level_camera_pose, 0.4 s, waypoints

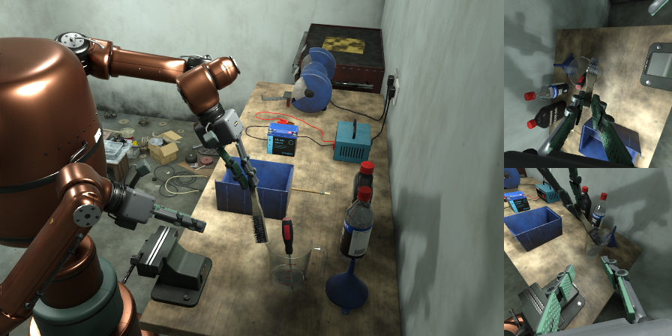R -134 682 739, 72 62 31, 61 -35 -71, 60. L 0 652 863, 45 88 -13, -83 47 29, 17. Camera 951, 1 58 81, 100 -2 0
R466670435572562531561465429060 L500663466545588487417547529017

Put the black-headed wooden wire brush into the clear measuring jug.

L510657456548588504434533567000
